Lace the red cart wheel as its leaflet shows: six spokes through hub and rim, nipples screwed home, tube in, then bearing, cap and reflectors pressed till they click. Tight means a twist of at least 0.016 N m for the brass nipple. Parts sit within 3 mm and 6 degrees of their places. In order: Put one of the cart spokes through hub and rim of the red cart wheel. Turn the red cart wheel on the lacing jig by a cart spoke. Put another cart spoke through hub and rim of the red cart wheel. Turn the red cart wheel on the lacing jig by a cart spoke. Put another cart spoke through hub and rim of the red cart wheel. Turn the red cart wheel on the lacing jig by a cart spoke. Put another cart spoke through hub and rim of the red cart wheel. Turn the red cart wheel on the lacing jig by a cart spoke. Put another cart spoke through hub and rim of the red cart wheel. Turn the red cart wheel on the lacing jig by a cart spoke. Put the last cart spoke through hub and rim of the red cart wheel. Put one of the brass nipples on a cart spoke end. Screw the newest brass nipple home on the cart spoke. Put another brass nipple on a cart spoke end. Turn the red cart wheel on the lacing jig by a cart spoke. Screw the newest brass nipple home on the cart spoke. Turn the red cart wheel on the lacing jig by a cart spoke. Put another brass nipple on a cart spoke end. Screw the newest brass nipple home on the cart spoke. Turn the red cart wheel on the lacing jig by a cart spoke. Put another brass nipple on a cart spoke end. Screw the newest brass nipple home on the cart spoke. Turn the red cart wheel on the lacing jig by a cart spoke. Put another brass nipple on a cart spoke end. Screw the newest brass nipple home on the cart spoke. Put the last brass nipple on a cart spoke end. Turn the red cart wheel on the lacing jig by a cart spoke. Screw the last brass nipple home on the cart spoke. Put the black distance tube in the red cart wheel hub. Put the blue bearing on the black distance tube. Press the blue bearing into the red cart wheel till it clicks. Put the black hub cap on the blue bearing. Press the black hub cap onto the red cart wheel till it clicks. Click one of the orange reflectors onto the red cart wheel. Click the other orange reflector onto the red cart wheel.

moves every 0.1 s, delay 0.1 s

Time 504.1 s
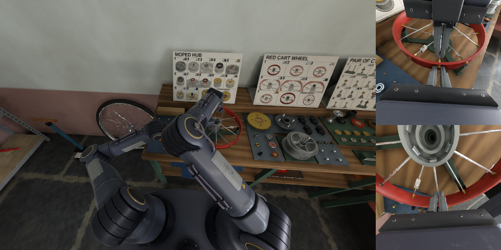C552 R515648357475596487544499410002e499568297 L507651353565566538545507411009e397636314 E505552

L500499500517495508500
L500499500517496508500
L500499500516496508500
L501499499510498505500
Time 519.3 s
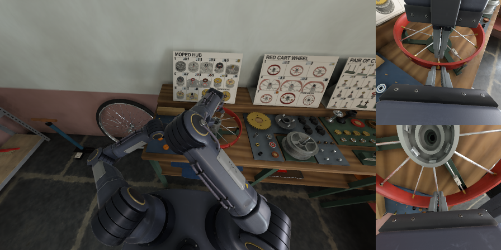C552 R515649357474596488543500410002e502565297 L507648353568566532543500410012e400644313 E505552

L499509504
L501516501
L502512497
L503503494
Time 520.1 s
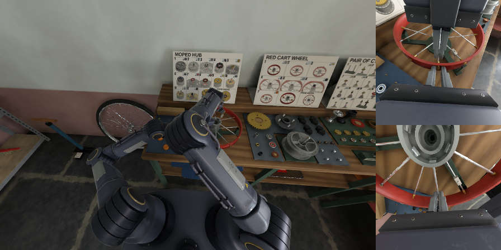C552 R515648357474596488543500410002e502565297 L507648353568566532543500410012e400643313 E505552

L499508504e500505496
L501517500e500511493
L502514497e502510495
L503503494
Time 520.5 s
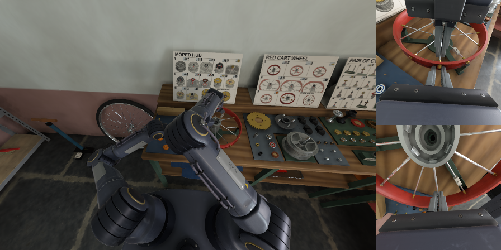C552 R515649358474596488543500410002e502565297 L507653354568566532542500409012e400647311 E505552

L502490494
L501482496
L500484500
L498495504
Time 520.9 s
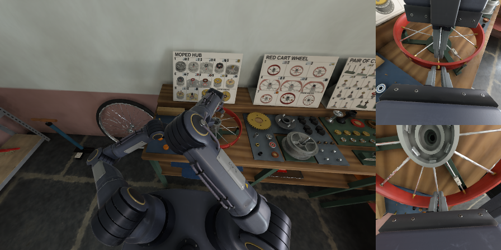C552 R515649357474596488543500410002e502565297 L507648353568566532543500410012e400643313 E505552

L499509505e501507497
L501517501e502513494
L502513497e502510495
L503503494e502503499
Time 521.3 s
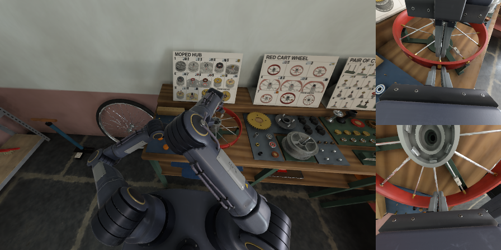C552 R515648358474596488542500409002e502565297 L507653354568566532542500409012e400647311 E505552

L502490494e502495504
L501482497e501489508
L499485500e501489506
L498495504e500497501
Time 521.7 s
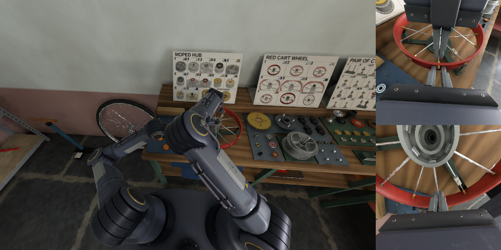C552 R515648357474596488543500410002e502565297 L507648353568566532543500410012e400643313 E505552

L499508504e500506496
L501516501e501511494
L502511499e503507497
L502501497
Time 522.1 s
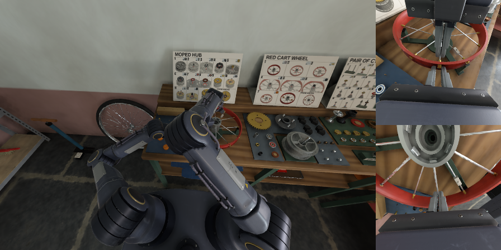C552 R515649358474596488542500409002e502565297 L507653354568566532542500409013e400646311 E505552

L501497497
hold
hold
hold
L502502497
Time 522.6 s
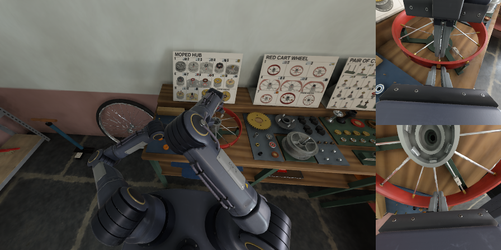C552 R515649358474596488543500409002e502565297 L507652353568566532543500409012e400646311 E505552

L502502495
L501493495
L500483497
L500485500
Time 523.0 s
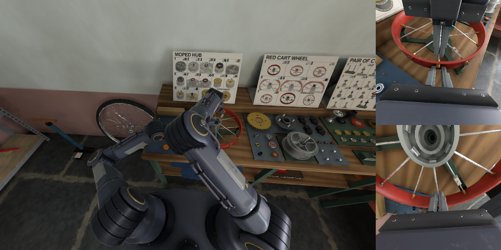C552 R515649357474596488543500410002e502565297 L507650353568566532543500410013e400644312 E505552

L499495504e501500501
L499508505e502508497
L501516501e500512493
L502513497e501508495
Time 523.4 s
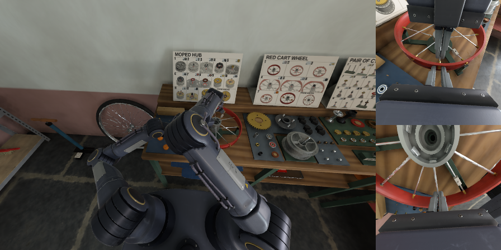C552 R515649358474596488543500409002e502565297 L507653354568566532542500409012e400646311 E505552

L503503494500500501500e502503500
L502490494
L500482497
L499484500
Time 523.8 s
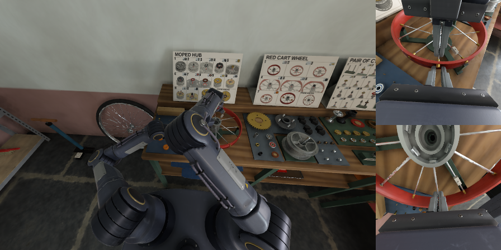C552 R515649357474596488543500410002e502565297 L507649353568566532543500409012e400644313 E505552

L499495503
L499509504
L501517501
L502512497e502511495
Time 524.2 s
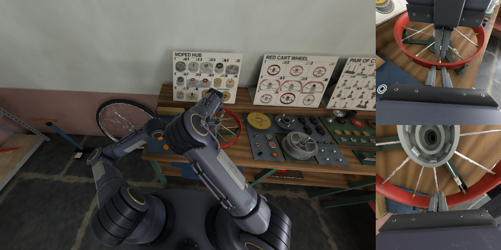C552 R515649358474596488542500409002e502565297 L507653354568566532542500409012e400645312 E505552

L503503494
L502490494
L500482497
L500483501
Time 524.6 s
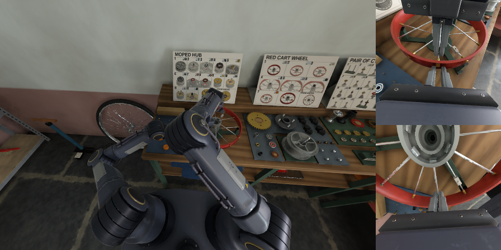C552 R515648357474596488543500410002e502565297 L507649353568566532542500409012e400644313 E505552

L499494504
L499508504e501509496
L501517500
L503514497
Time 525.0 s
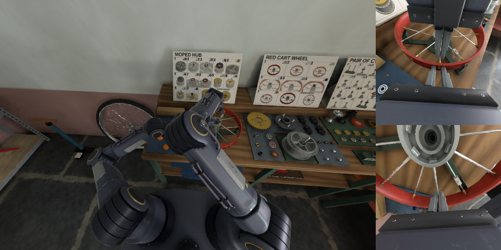C552 R515648358474596488543500410002e502565297 L507653354568566532542500409012e400646312 E505552

L503503494
L502490494
L500482497
L500482502
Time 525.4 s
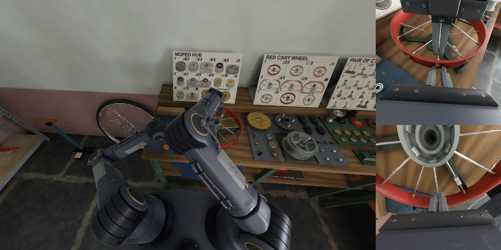C552 R515648358474596488543500410002e502565297 L506651352567568531543500410013e400644313 E505552

L500489505
L500507504e501510495
L501516500500500499500
L502511497497501499500
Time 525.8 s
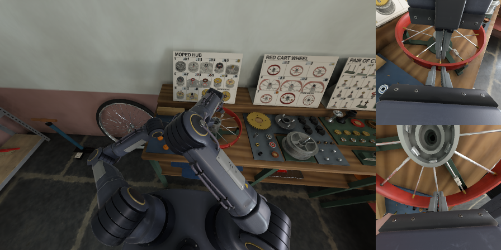C552 R515649358474596488543500410002e502565297 L506651354568566532542500409012e400646312 E505552

L504502498495501498497
L502495497497501499497
L500496498499500500500
hold
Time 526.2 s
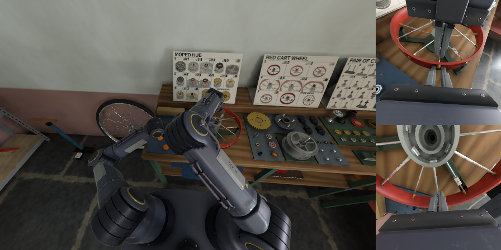C552 R515649358474596488543500410002e502565297 L507651353569566528541495409009e400646312 E505552

hold
L501499499500500500497
hold
hold
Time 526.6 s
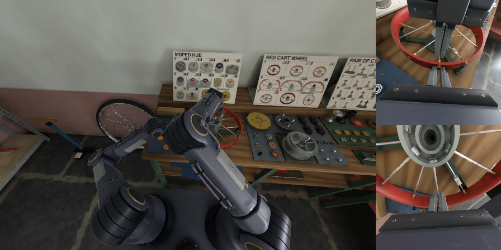C552 R515649358474596488543500410002e502565297 L507651353569566528541495409008e400646312 E505552

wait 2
L501500499502500500500
L501500499508498503500
L500499499514496506500e502496503
L500499500516496508500
L500500500517496508500
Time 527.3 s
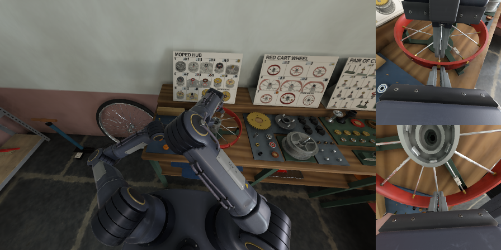C552 R515649357474596488543500410002e502565297 L507651354564566540545510411008e400644313 E505552

L500500500517496508500e507500506
L500499499516496508500
L501499499510497505500
L501499499
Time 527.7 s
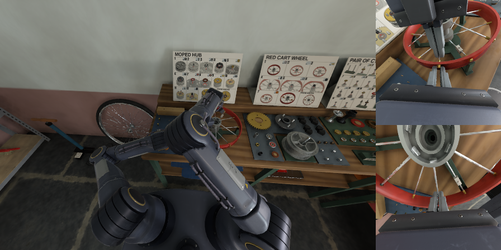C552 R515648357474596488543500410002e501565297 L506651354554561559548536420009e403644316 E505552

L501499499501501500500
hold
hold
L501499499500500500510
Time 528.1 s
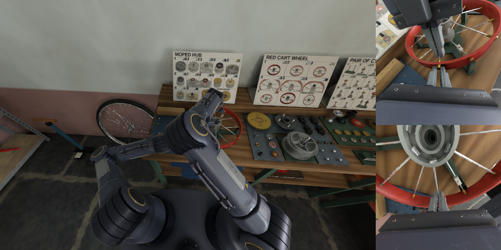C552 R515648358474596488543500410002e502565297 L506651354554560559547537420009e403644315 E505552

hold
hold
hold
hold
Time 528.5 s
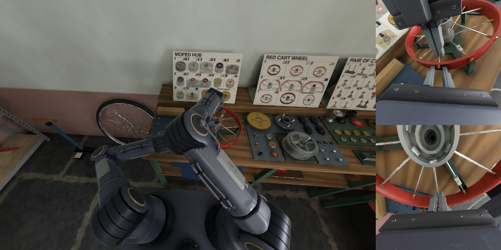C552 R515648358474596488543500410002e502565297 L507651354554560559547537420019e403644315 E505552

hold
R499500499499501500500 L498499498
R500500498491503496500 L489497495497498498500
R500500498483504492500e501521519 L479494494493495495500
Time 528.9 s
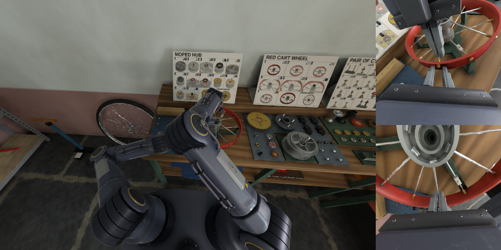C552 R515648357478595480540490409002e502567299 L503650353554561559550533420019e401644314 E505552

R500500497479505491500 L475490499485490490500
R500499497480505492500 L478488506477486485500e491504488
R500500498487504495500 L480486509473484483500e496506492
R500500498495502498514 L480486509473483482500
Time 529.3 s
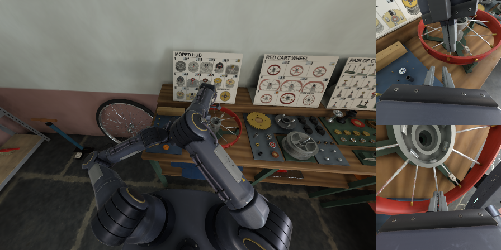C552 R515648357486590459532465412002e504576307 L494646355556566550567499426019e396645308 E505552

L480486509474483482500
L480486509473483482500e498504494
L480486510473483482500e500504496
R501497500 L480486510473482483500e499503497
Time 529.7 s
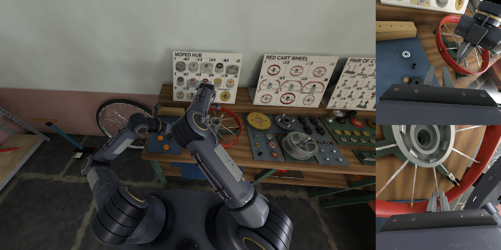C552 R515649357486590459532465412016e504576307 L484639360564567536576449460019e395647305 E505552

R504483509501502501500 L480489510472482484500e498500498
R507469518503506500500e521484507 L481491510472482485500e498499499
R507471524507516499500e521481504 L481493511471482487500e498497500
R506480527510525499500e512486500 L481496511471482489500e498495501
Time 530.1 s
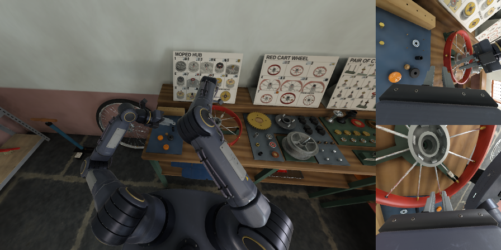C552 R517639364482592465521469407016e510570309 L476636364570566527569427502019e394646304 E505552

R505489526511530499500e504491497 L480499512470482490500e499494502
R505492526512531499500e499492494 L480502513469482491500e499492504
R504494525512531499500e494494492 L481505512469483493500e499491505
R505494525512530499500e492497491 L482506512469484495500e500490507
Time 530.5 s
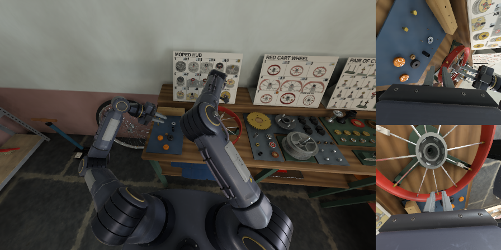C552 R519635377474596496471488405016e510567307 L466638370574566513548435558019e393644305 E505552

R505499524512529499500e489501491 L481507513468484495500e501491508
R504506522511526499500e487506493 L481507513468483495500e502492507
R501516514507517499500 L481507513468483494500e502492507
R499523506503506499500 L482508512469484495500e503493507
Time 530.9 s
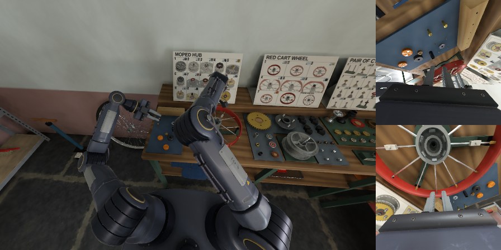C552 R520640385477596516443500418016e506569304 L458641376578563500525469592019e394640309 E505552

R499517501 L484513512470484495500e504496507
L489518511473486495500e506501506
L498524506483491497500e507509502
R501499499 L507527501e506514499
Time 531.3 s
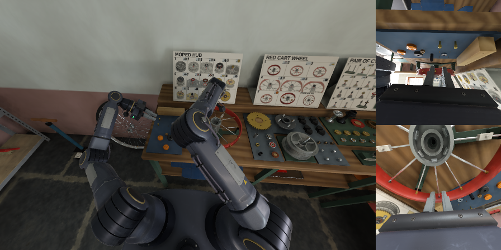C552 R519643385477596516443500418016e505571304 L454650380582557494508500600019e396640310 E505552

L507518499499499501500
hold
hold
L501499499501500500500
R500501499 L501500499
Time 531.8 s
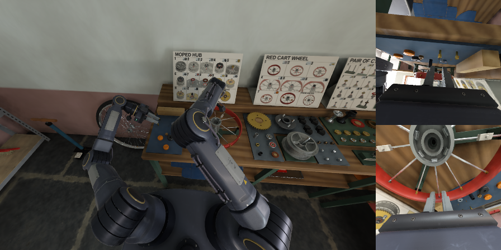C552 R519643385477596516443500418016e505571304 L455653380582557494507500600019e397643310 E505552

R499506499 L500508499
R498511500 L500516499
R498513501500499500500 L500517500
R498512501 L501513499
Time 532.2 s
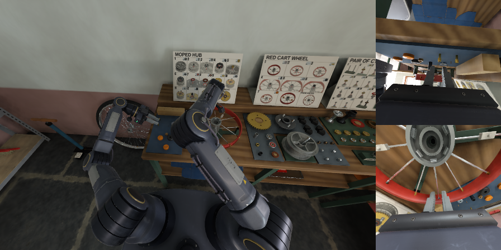C552 R518647386477596516444500417016e504573305 L455659380582557494507500600019e397645309 E505552

R500507500 L501506499
R500502499 L501501499
L501499499
R501499499500500500484 L501499499500500500482
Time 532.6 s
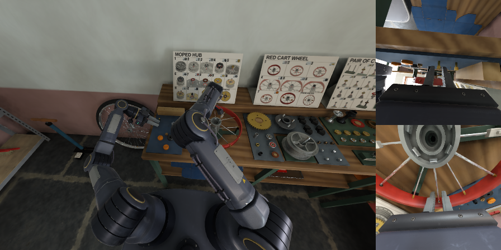C552 R518649386477596516444500417016e504574306 L455661380582557494507500600019e397646308 E505552

L501499499
hold
hold
hold
hold
